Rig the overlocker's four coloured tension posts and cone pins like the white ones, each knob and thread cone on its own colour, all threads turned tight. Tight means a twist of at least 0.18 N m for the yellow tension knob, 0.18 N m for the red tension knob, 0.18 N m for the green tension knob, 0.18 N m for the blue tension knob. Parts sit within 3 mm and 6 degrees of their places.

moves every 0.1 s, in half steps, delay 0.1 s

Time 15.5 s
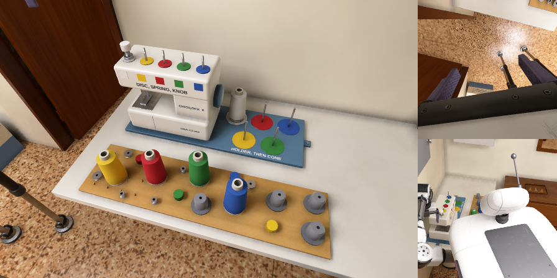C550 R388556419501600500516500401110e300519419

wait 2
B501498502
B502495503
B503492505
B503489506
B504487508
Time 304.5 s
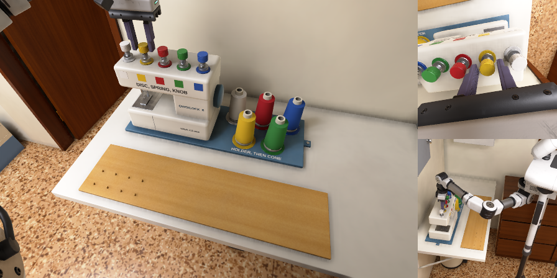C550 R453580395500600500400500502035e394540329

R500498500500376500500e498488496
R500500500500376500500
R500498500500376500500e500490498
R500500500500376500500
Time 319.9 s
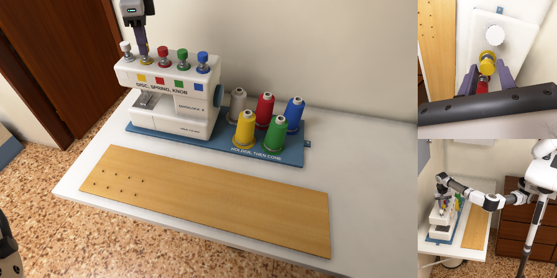C550 R453580395500600500478500598035e395526326

hold
R500500500500500500493
hold
R500500500500500500493
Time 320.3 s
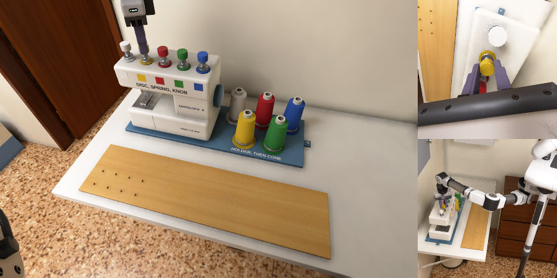C550 R453580395500600500477500597025e395526326

hold
R500500500500500500493
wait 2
R500500500500548500500
R500500500500596500500e496514502
R500500500500622500500
R500500500500622500500e496516502
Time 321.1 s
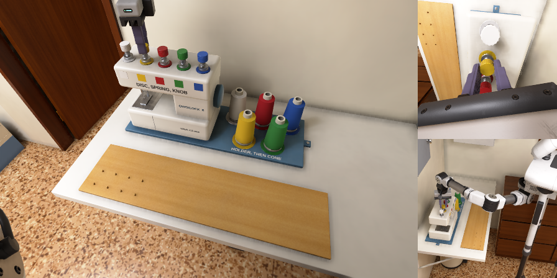C550 R453580395500600500507500600024e395528326

R500500500500624500500
R500500500500624500500e498514502
R500500500500624500500
R500500500500624500500e498514502
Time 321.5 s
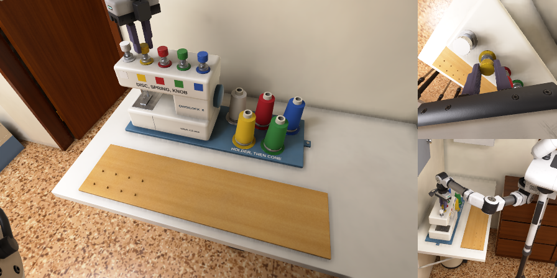C550 R453580395500600500580500560024e394532327

R500500500500624500500e498512502
R500500500500624500500
R500500500500624500500e500510502
R500500500500624500500
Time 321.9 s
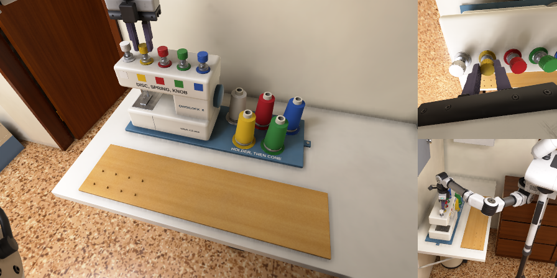C550 R453580395500600500598500479024e394535328

R500500500500624500500e500508502
R500500500498624500500
R500500500498624500500e502510504
R500500500500624500500e500508502
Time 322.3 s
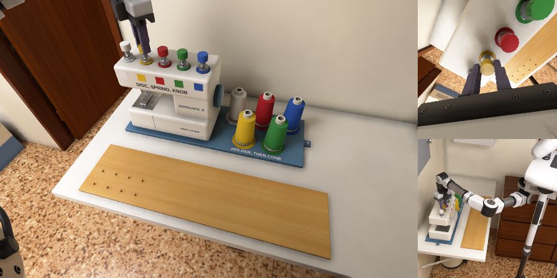C550 R453581395500600500548500412024e394537328

R500500500500624500500
R500500500500624500500e502508504
R500500500500624500500
R500500500500624500500e500502500
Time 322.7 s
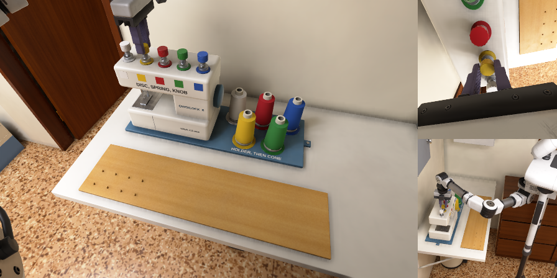C550 R453581395500600500465500406024e394539329

R500500500500624500500
R500500500500624500500e500502500
R500500500500624500500
R500500500500616500510
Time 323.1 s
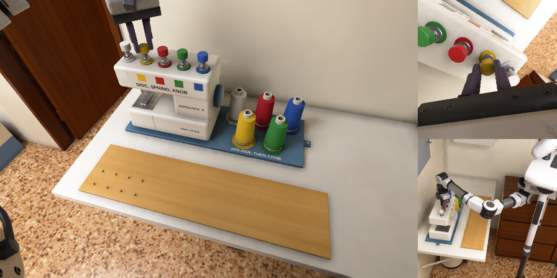C550 R453581395500600500406500466024e394540329

R500500500500578500500e500502500
R500500500500536500500
hold
hold
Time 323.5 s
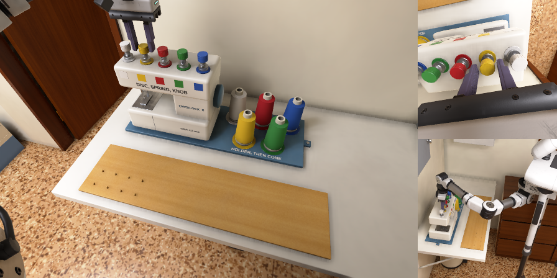C550 R453581395500600500402500522034e394541329

hold
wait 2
R500500500500452500500
R500500500500404500500
R500500500500378500500e502492502
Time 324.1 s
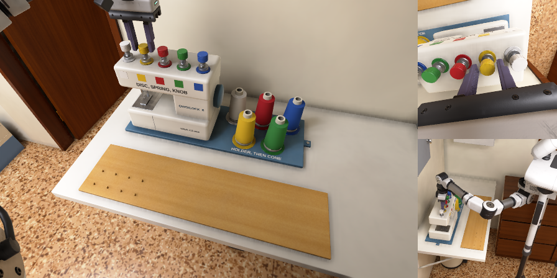C550 R453581395500600500401500512034e394541329

R500500500500376500500
R500500500500376500500e498488496
R500500500500376500500
R500498500500376500500e500490498
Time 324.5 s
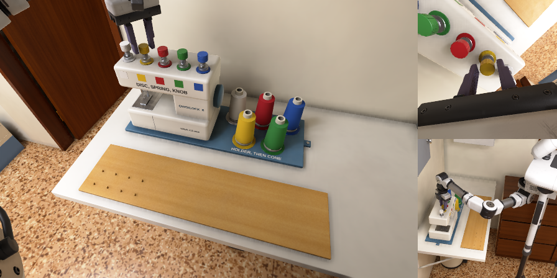C550 R453581395500600500433500426034e394539329

R500500500500376500500
R500500500500376500500e500488498
R500502500500376500500
R500500500500376500500e500488498
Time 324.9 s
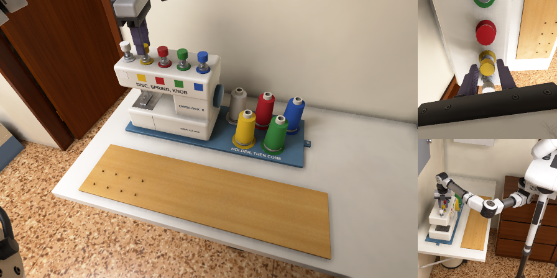C550 R453581395500600500502500400034e394538328

R500500500500376500500
R500498500500376500500e500486496
R500500500500376500500
R500500500500376500500e500486496
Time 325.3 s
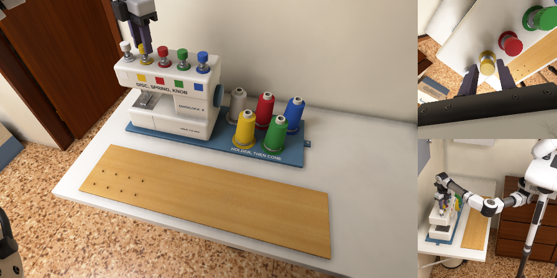C550 R453581395500600500577500436034e394536328

R500500500500378500500
R500500500500378500500e500484496
R500500500500376500500
R500500500500376500500e500486496
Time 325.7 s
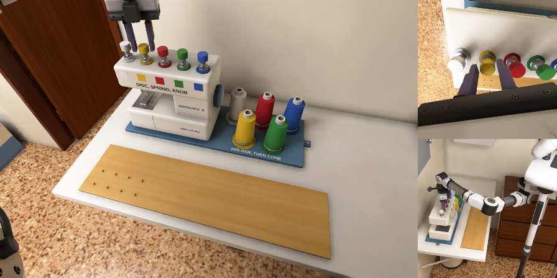C550 R453581395500600500599500516034e394533328

R500500500500376500500
R500500500500376500500e499482494
R502500500500376500500
R500500500502376500500e501478494
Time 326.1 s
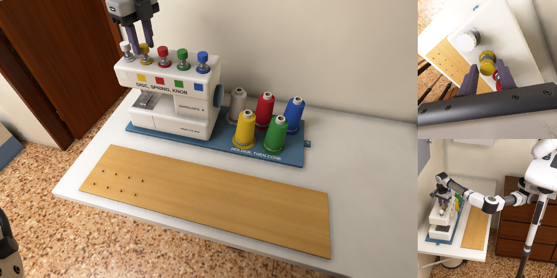C550 R453581395500600500542501591034e395530327

R500500500502384500465
R500500500500422500500
R500500500500466500500
R500500500500492500500
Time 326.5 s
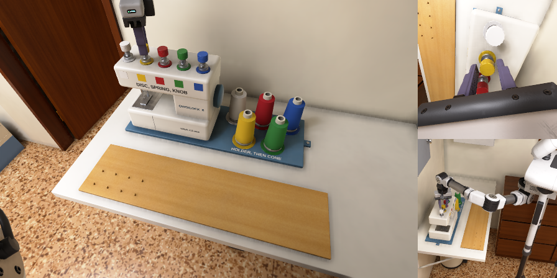C550 R453581395500600500480500598034e395528326

hold
hold
hold
hold
R500498500500546500500e498502500
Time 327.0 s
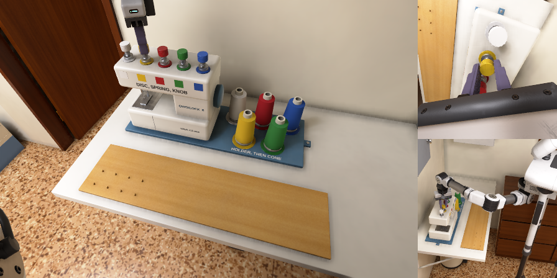C550 R453581395500600500476500597024e395528326

R500498500500594500500
R500498500500618500500e498516504
R500498500500620500500
R500498500500620500500e498514502
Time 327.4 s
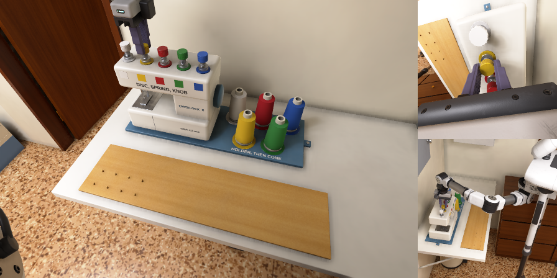C550 R453581395500600500536500593024e394530327

R500498500500620500500
R500498500500620500500e500510504
R500498500500620500500
R500498500500620500500e500510502
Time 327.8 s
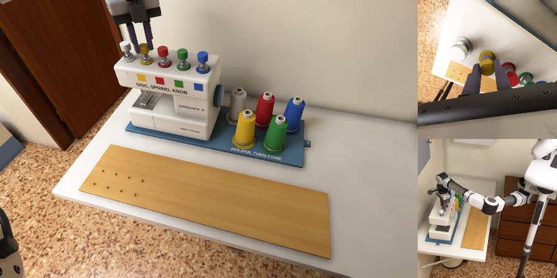C550 R453581395500600500593500536024e394533327

R500498500500620500500
R500498500500620500500e502508504
R500498500500620500500
R500498500500620500500e502506504
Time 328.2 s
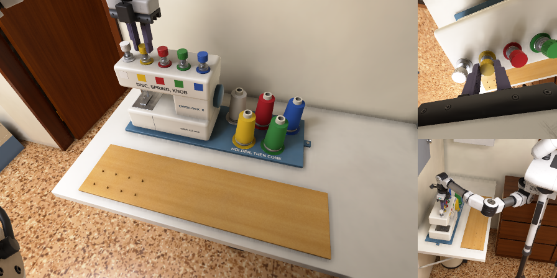C550 R453581395500600500589500455024e394536328

R500498500500620500500
R500498500500620500500e502508504
R500498500500620500500e502508504
R500498500500622500500
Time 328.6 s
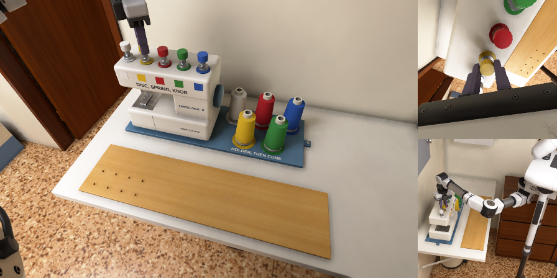C550 R453581395500600500517500401024e394538328

R500498500500622500500e500504500
R500498500500620500500
R500498500500618500500e502502502
R500498500500610500500
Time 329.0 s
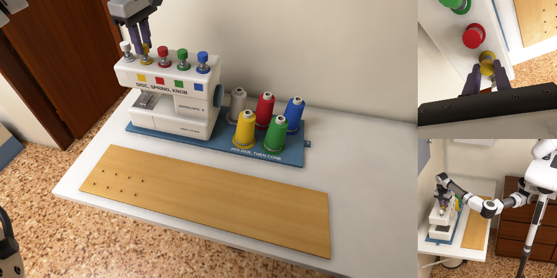C550 R453581395500600500447500415024e394539329

R500498500500602500500e500502500
R500498500500592500500
R500498500500584500500
R500498498500574500500e498502498
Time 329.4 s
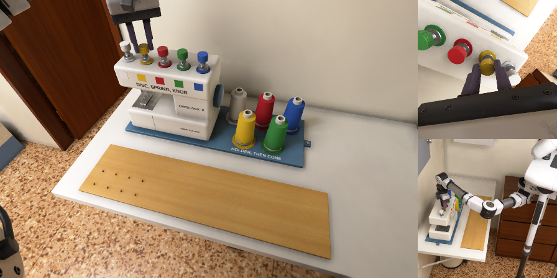C550 R453581395500600500406500467026e394540329

R500500498500564500500
R500500498500554500500
R500500500500542500500
R500500500500526500500
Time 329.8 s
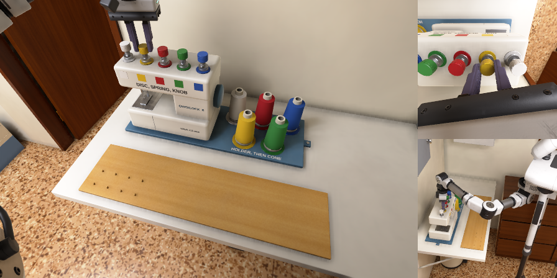C550 R453581395500600500400500508025e394541329

hold
hold
hold
R500500500500516500500
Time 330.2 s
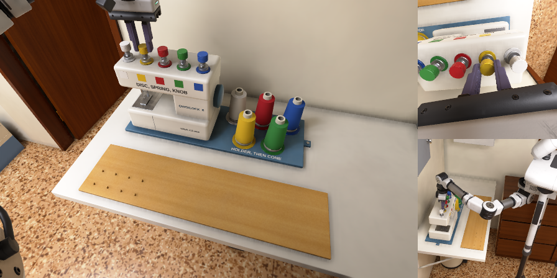C550 R453581395500600500401500515024e395541329

R500500500500526500500
R500500500500522500500e502494502
R500500500500512500500
hold
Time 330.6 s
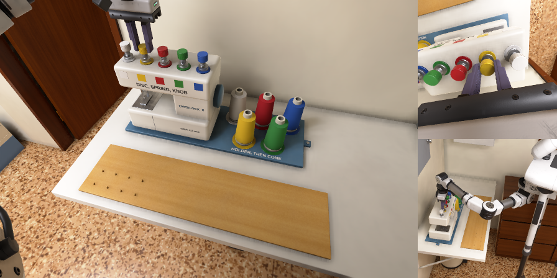C550 R453581395500600500404500526025e395541329

hold
R500500500500502500511
hold
hold
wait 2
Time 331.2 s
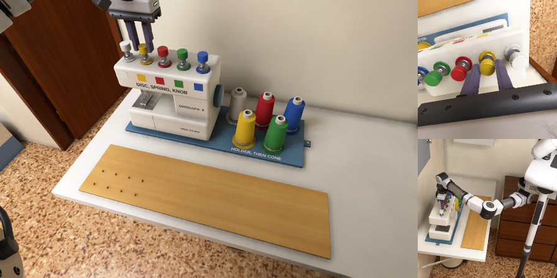C550 R453581395500600500404500528035e394541329

hold
R500496500
R500480500e504474500
R499460494e501450492
R497440472500496500500e488448481
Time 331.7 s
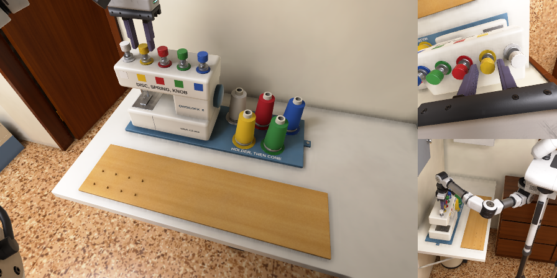C550 R453578395500600500404500528036e395539329

R496432444500492500500e475452470
R495436418500488500500e461440454
R492448404500486500534e454442445
R491458396498484500500e452454441
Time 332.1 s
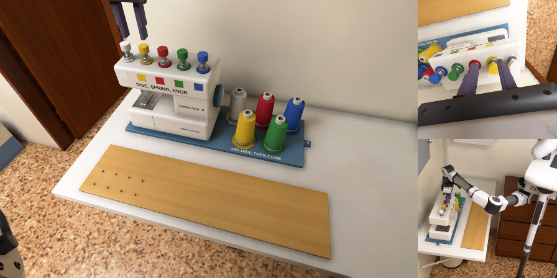C550 R453566383500600500402500522036e390528323

R493466396498484500500
R495478412498486500500
R495490434498488500500
R496500460
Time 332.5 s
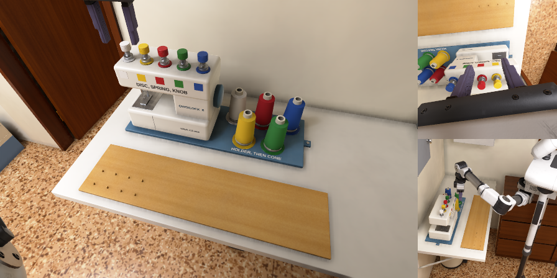C550 R451559364500600500401500512058e381521312

R498504478
R499504492500500500500
R500502498
hold
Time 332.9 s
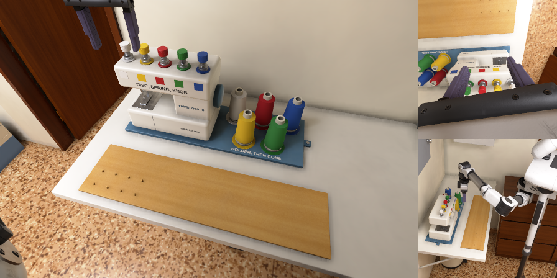C550 R451560360500600500401500510070e379522310

hold
hold
hold
hold
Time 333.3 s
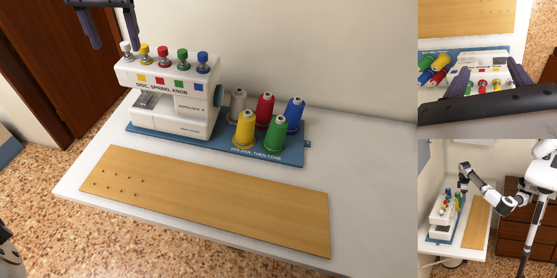C550 R451560360500600500401500510070e379522310

hold
hold
hold
hold
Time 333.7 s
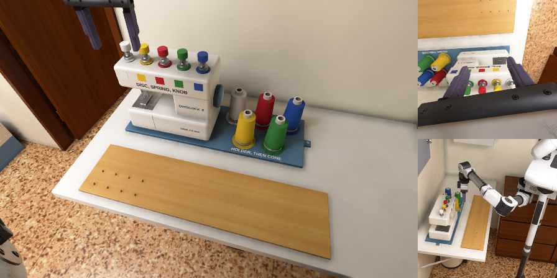C550 R451560360500600500401500510070e379522310

done
